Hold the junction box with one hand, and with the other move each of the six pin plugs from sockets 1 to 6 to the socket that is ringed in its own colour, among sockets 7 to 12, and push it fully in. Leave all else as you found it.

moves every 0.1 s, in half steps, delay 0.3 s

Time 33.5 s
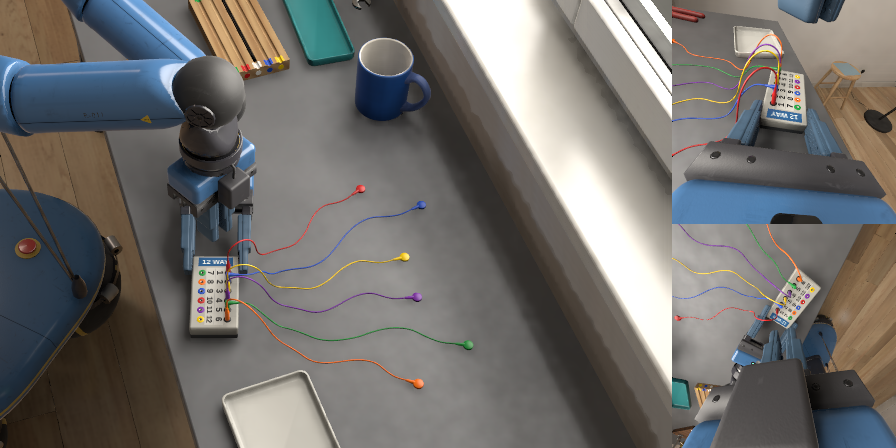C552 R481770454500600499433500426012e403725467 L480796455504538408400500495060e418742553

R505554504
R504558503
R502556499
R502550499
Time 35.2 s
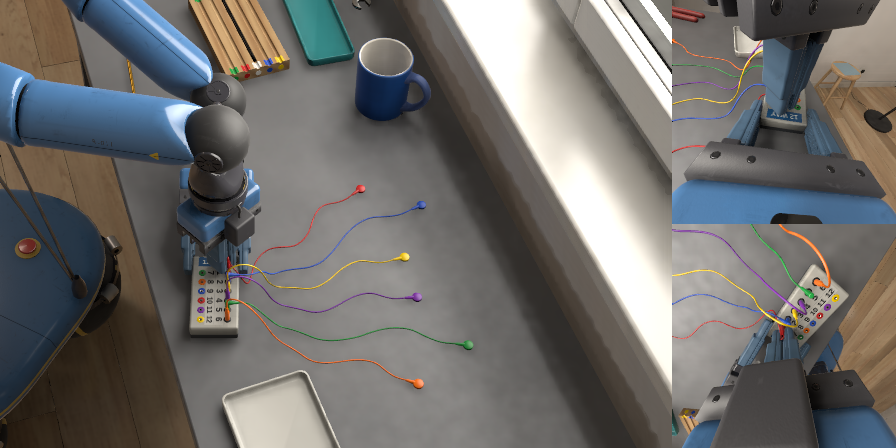C552 R482791456500600499433500426005e403725469 L480796455504538408400500495060e418742553

hold
hold
R505504497
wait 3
R504504498 L500520500
hold
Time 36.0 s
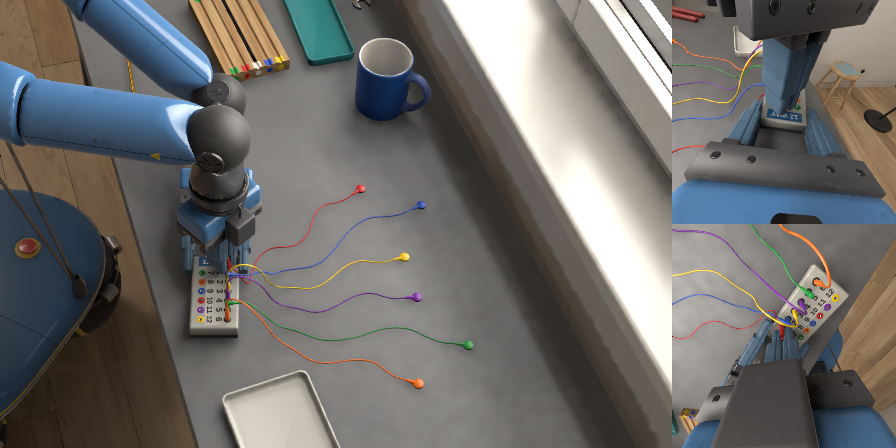C552 R482791456500600499433499426005e404725468 L480796455504538408400500495060e418742553

R504500498
R504494498
R504490498
R504486500 L500518500
R504486500
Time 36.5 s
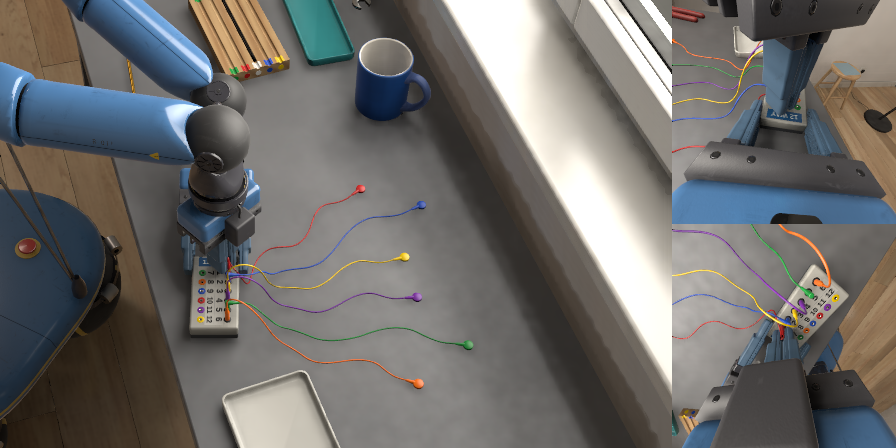C552 R482790456500600499433500426005e403725469 L480796455504538408400500495060e418742553

R502488499
R502490499 L498516501
R502496499
L500518500
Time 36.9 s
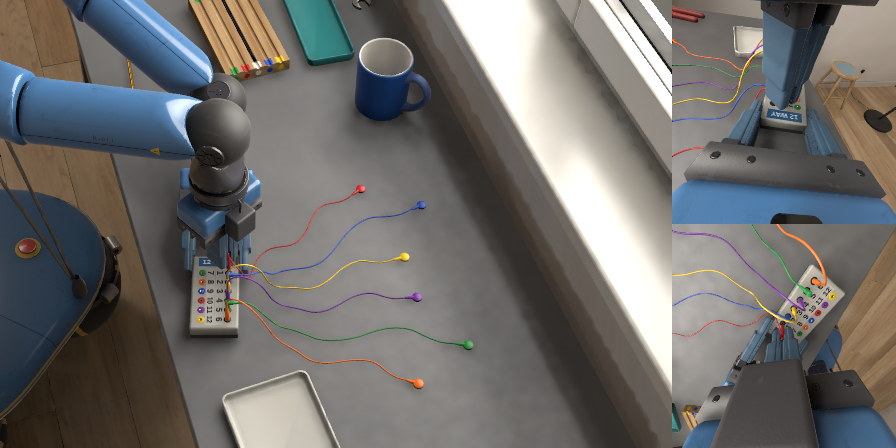C552 R482787456500600499433500426005e403725469 L480796455504538408400500495060e418742553

hold
hold
R504494498
R503484496
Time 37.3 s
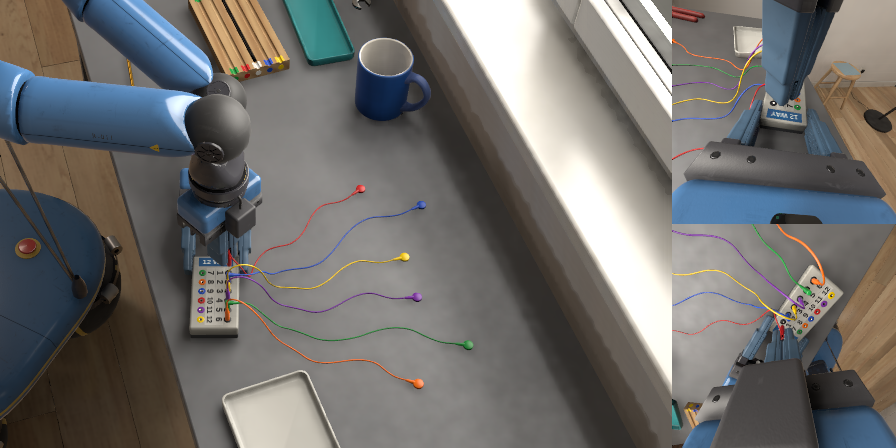C552 R482786456500600499433500426005e403725469 L480796455504538408400500495060e418742553

R500474496500494500500
R497470495500486500500
R492476486501466502500
R488488477501444502500
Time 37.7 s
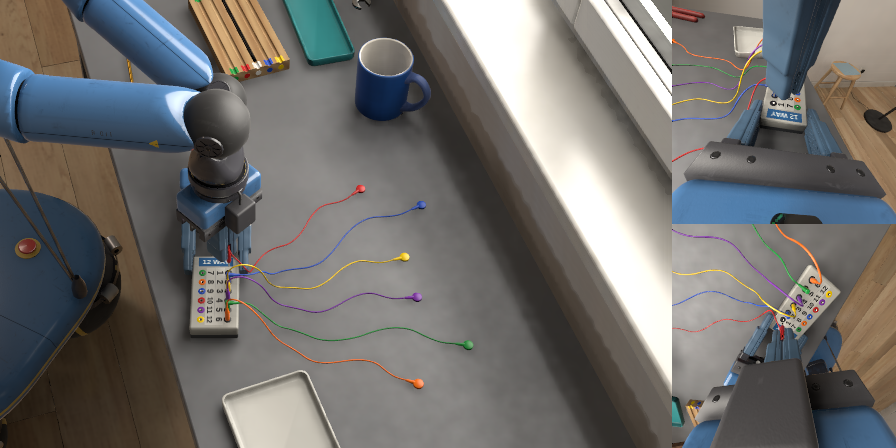C552 R482783456501600499434500425005e403725469 L480796455504538408400500495060e418742553

R484496470501424502500
R483500464498410501500
R482502462498406501500
R483504464500408500500
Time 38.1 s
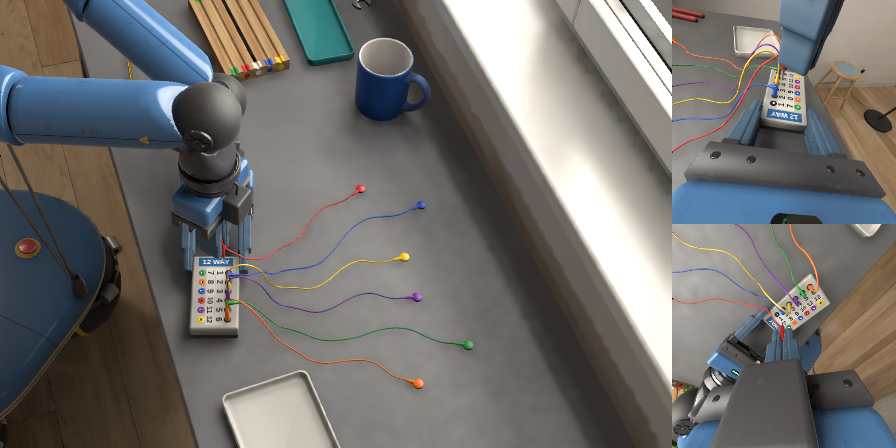C552 R479779452500600500469500405005e401727467 L480796455504538408400500495060e418742553

R486504466500418500500
R492508473500434500500
R496518484500460500500
R499526494498482501500
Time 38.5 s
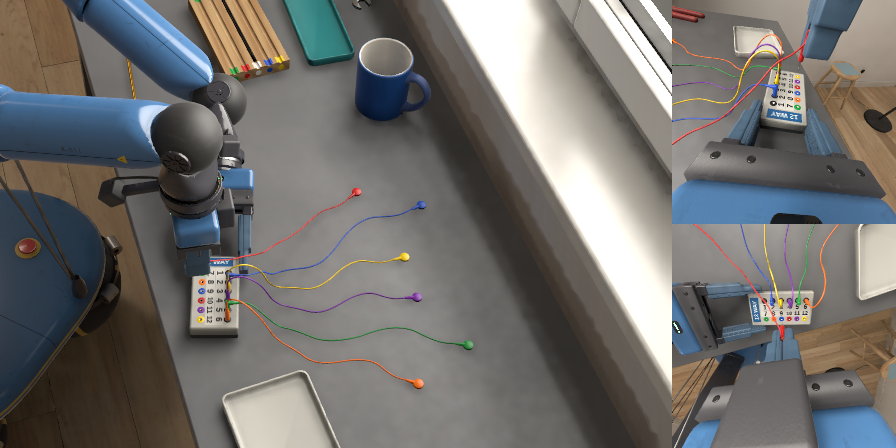C552 R475779445501600500529499404005e398729464 L480796455504538408400500495060e418742553

R500530496498492501500
R503530496
R502524499
R502516499
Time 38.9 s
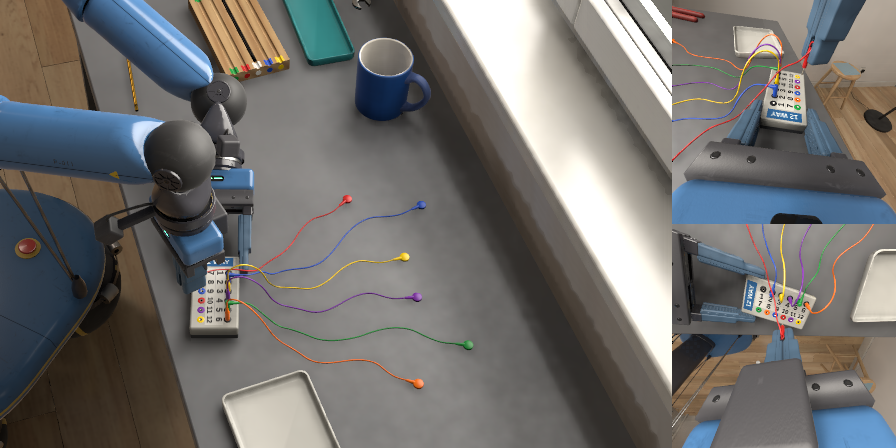C552 R474783442501600499554499416005e397730463 L480796455504538408400500495060e418742553

R502510499
hold
hold
hold
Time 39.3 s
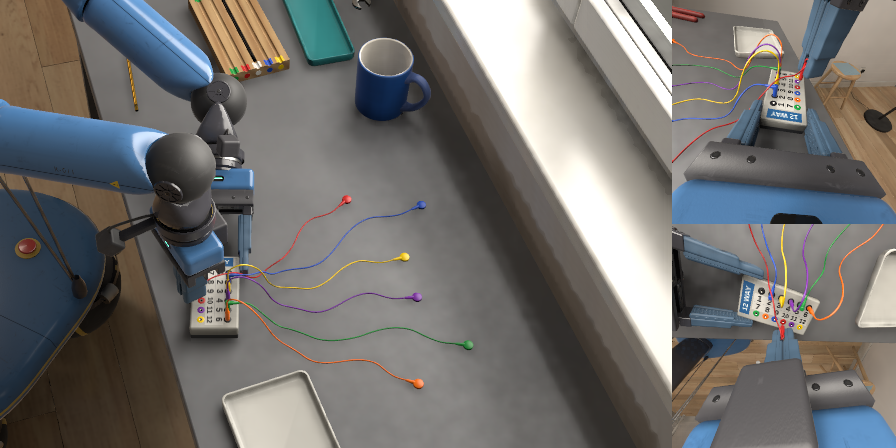C552 R474787442501600499554499416005e397730463 L480796455504538408400500495060e418742553

L498518501
R503502496
R503504496
hold
R502506499
R502510499
R502512499
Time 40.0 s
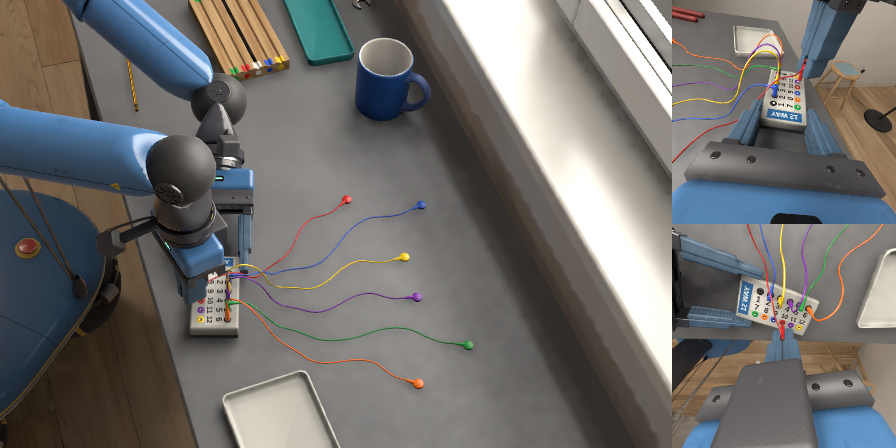C552 R474787441501600499554499416005e397730463 L480796455504538408400500495060e418742553

R502514499
R502516499
R502516499
R502518499
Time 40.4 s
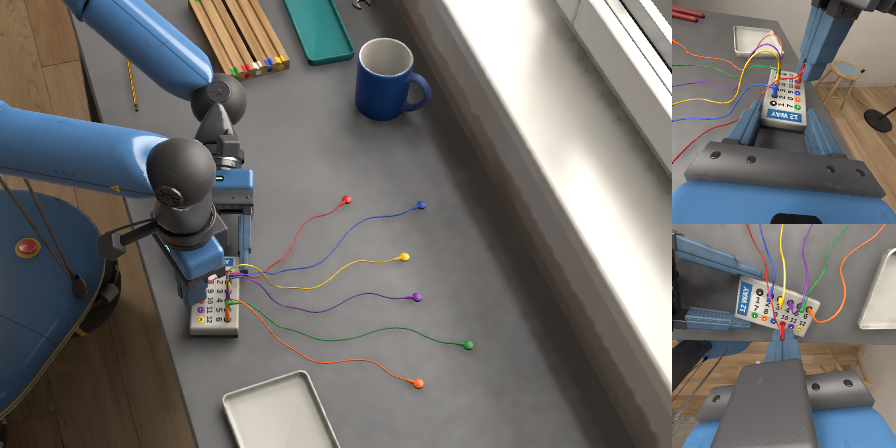C552 R474788441501600499554499416005e397730463 L480796455504538408400500495060e418742553

R500522500 L498520501
hold
hold
R502508499
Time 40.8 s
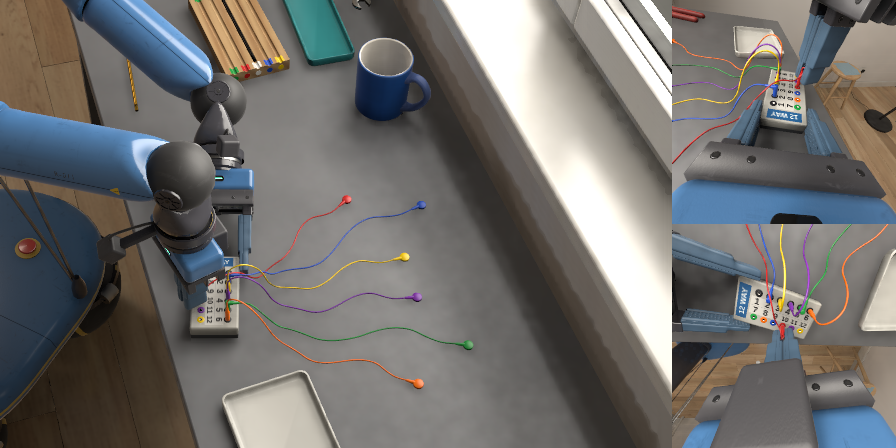C552 R474790441501600499554498416005e397730463 L480796455504538408400500495060e418742553

R502504499501500502510
R502502499501500502505
hold
R502502499
L498518501
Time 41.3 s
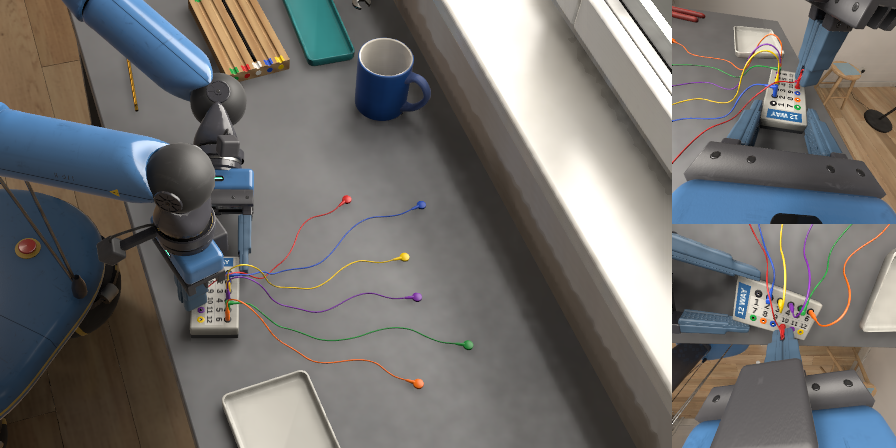C552 R474791441501600499554498416006e396730463 L480796455504538408400500495060e418742553

hold
R502500499
R502492499
R502482499
R502468499500502500500
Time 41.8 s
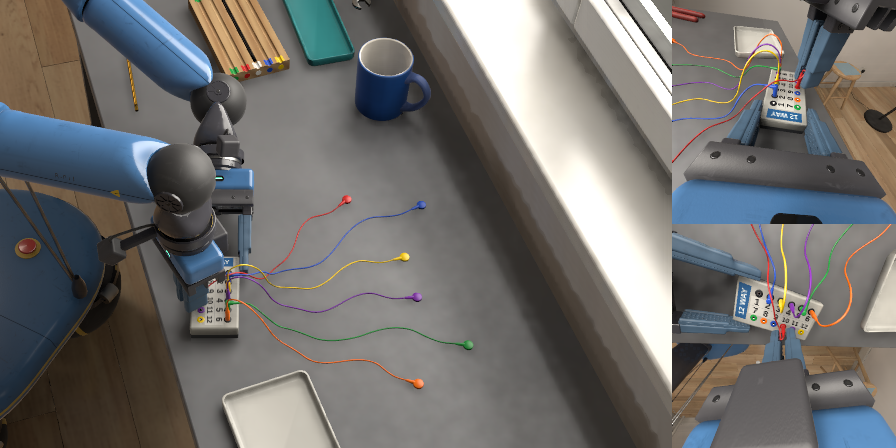C552 R474791442501600499554499416009e396730463 L480796455504538408400500495060e418742553

R503460501501506502500
R507460505501524502500
R511466512500546500500
R514480522500570500500
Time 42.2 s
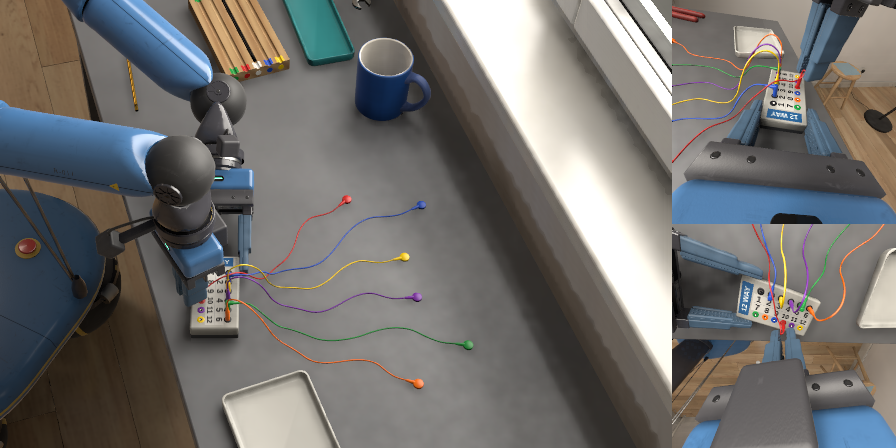C552 R474786442501600499554499416009e396730463 L480796455504538408400500495060e418742553

R518494529503590501500
R520500532503600501500
R520502532501600502500
R517506527500590500500
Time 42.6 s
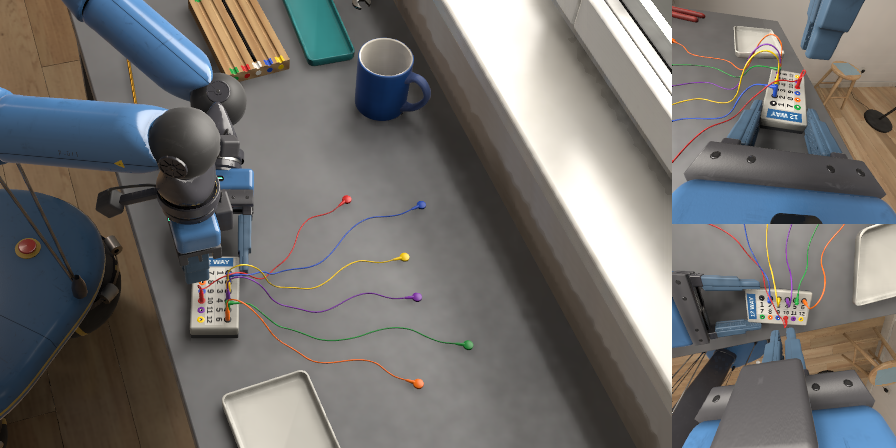C552 R475779445501600499522499403009e398729464 L480796455505538408400500495060e418742553

R514512522500572500500
R509524513502546499500
R507534505502524499500
R503542501
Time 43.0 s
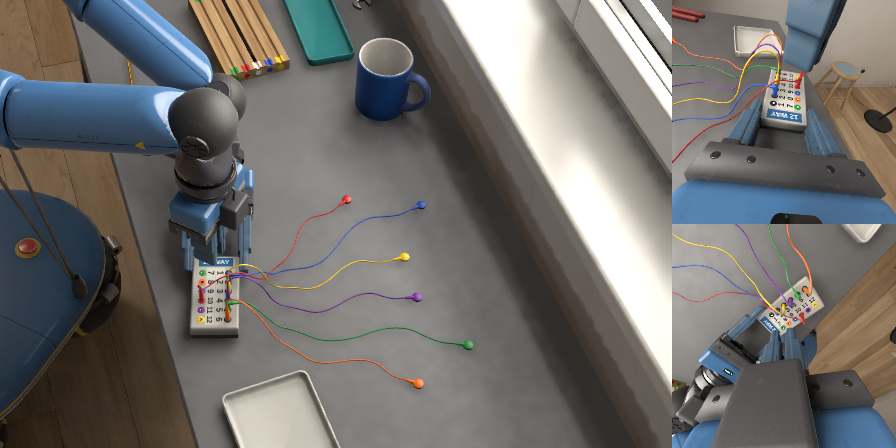C552 R479779452500600499446500416009e402726467 L480796455505538408400500495060e418742553

R502542499
R502534499
R505522497
R510512492
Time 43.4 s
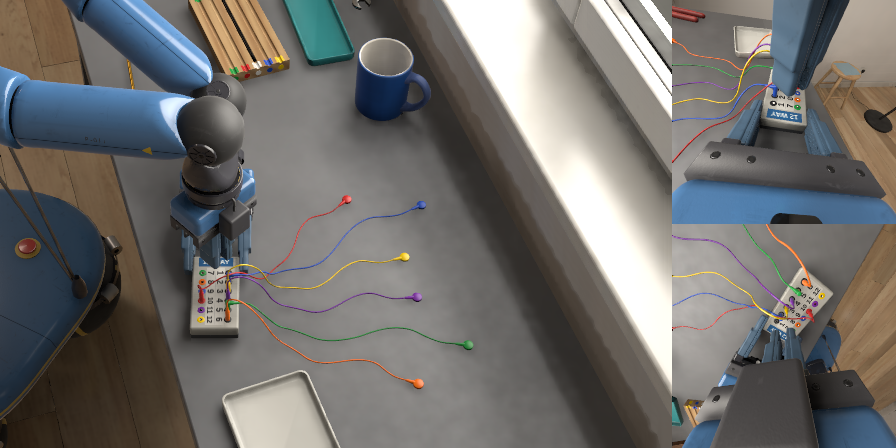C552 R480786454500600500432500426009e402726468 L480796455505538408400500495060e418742553

R510506490
R509502491
R508500493500500500491
R506502494
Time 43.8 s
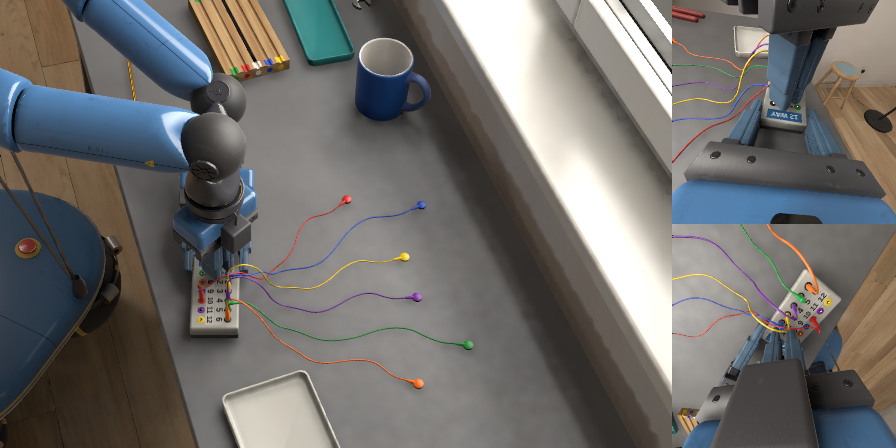C552 R481791453500600500433500426009e404725467 L480796455505538408400500495060e418742553

hold
hold
hold
hold
